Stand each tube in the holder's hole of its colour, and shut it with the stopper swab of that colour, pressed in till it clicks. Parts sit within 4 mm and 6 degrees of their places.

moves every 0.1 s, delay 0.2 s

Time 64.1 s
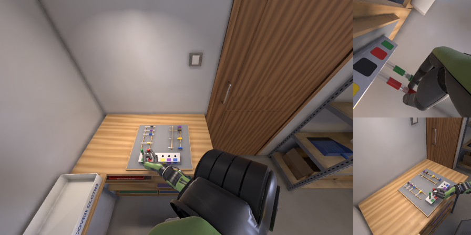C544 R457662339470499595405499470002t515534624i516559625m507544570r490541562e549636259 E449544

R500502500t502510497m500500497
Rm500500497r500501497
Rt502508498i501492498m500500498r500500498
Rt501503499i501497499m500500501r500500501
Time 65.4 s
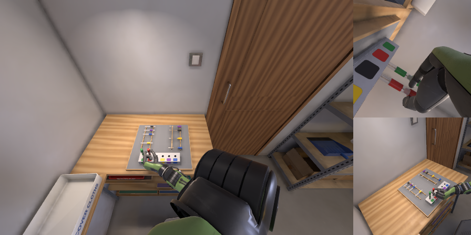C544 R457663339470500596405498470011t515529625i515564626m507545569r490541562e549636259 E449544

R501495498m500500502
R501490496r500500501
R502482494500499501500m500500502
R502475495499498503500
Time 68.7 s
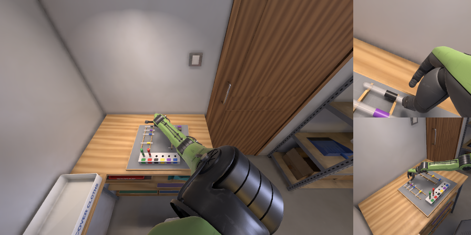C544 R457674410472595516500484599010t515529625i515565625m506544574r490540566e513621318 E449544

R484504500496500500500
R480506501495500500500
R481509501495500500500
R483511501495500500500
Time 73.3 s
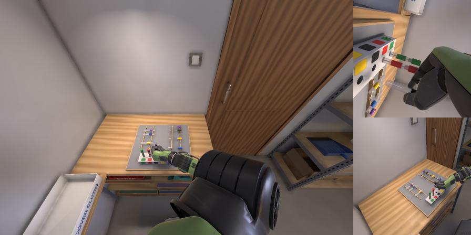C544 R469659342468531590406499467002t515535624i516560625m507544572r490541564e567627270 E449544

R499510499
R501505501
hold
hold
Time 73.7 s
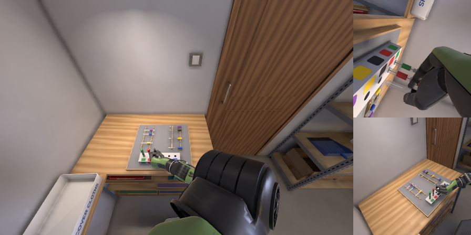C544 R467664340470527591405501469002t515535624i516560625m507544572r490541564e564630265 E449544

hold
R500502500
R500504500
R500505500
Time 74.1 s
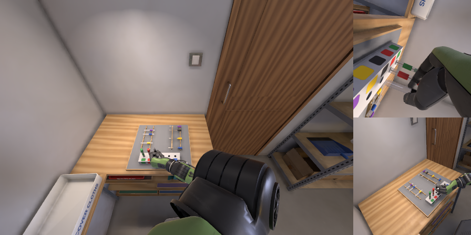C544 R467664340470527591405500469002t515535624i516560625m507544572r490541564e564630266 E449544

R500506500500501500500
R500507500
R500509500
R500511500500501500500
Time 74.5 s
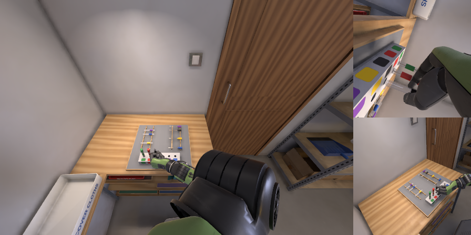C544 R468666340471527592405501469002t515535624i516560625m507544572r490541564e563630265 E449544

R500512499
R500511500500501500500
R500509500
R500506500
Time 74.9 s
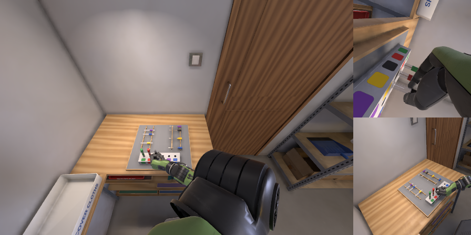C544 R468671340472527592404500471002t515535624i516560625m507544572r490541564e560632263 E449544

hold
R500501500
hold
hold
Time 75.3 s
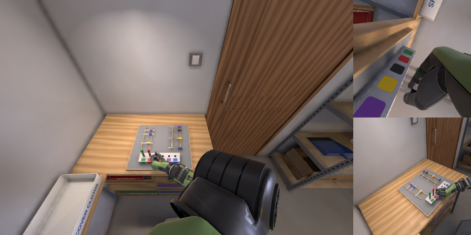C544 R468673340472527592404500471002t515535624i516560625m507544572r490541564e559632263 E449544

hold
Rt500501500
Rt501500500i500499500
Rt500498500i500502500
Rt500497500i500503500
Rt500497500i500504500
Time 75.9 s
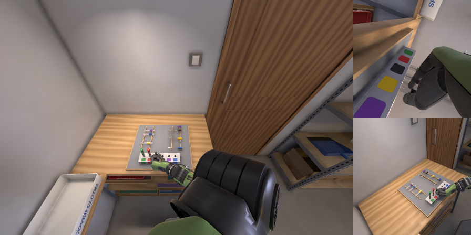C544 R468673340472527592404500471003t516534624i516561625m507544572r490541564e559632263 E449544

Rt500496500m500500501r500500501
Ri499501500
Rm500500502r500499502
R501499497i499500500
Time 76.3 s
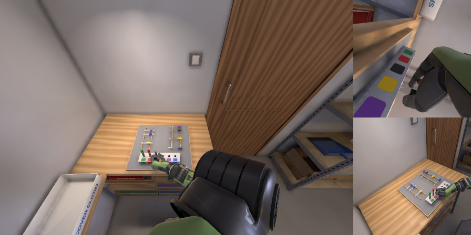C544 R468673340472527592404500471008t515531624i516564625m507544572r490541564e559632263 E449544

R502496493t500499500
R505493488498499501500
R510491483495499502500
R517492488489499502500
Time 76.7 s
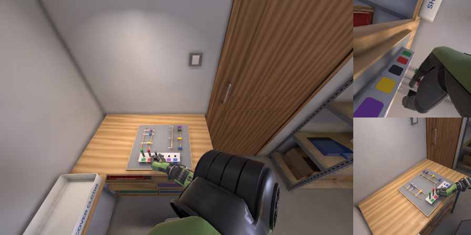C544 R468672338472528592404500471010t515529624i515564625m507544574r490540566e560632262 E449544

R524494501483499501500
R527497520478501499500
R528499539475506497500
R525499551475514498500
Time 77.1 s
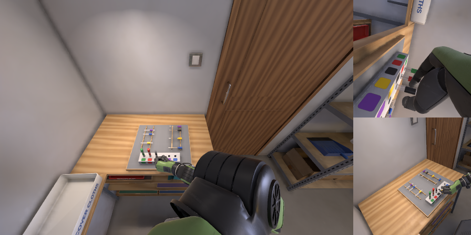C544 R476669336470544585405493471010t515529624i515565625m507544574r490540566e570626265 E449544

R522499555476522500500
R520499553477528503500
R519498550479532507500
R518499548482534509500
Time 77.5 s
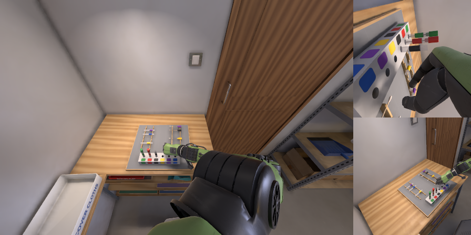C544 R489670357491574567401487502010t515529624i515565625m507544574r490540566e579611295 E449544

R518500547484535511500
R518500545486536513500
R518500543488537515500
R517502540490537516500
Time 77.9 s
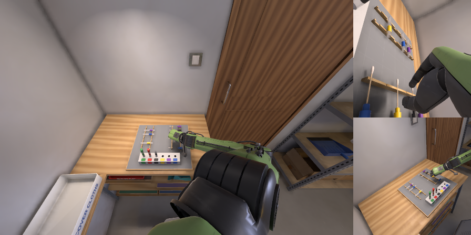C544 R498670376507588547418478553010t515529624i515565625m507544574r490540566e575608305 E449544

R517503537491536517500
R516504533493533517500
R515505528494529515500
R512504523496525512500
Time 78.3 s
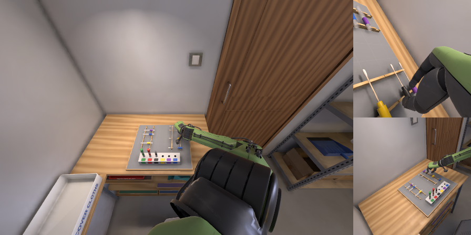C544 R506672391505595531461473588010t515529624i515565625m507544574r490540566e568611309 E449544

R510503518497521510500
R508502513498516508500
R506502509499511506500
R504500506500506503500
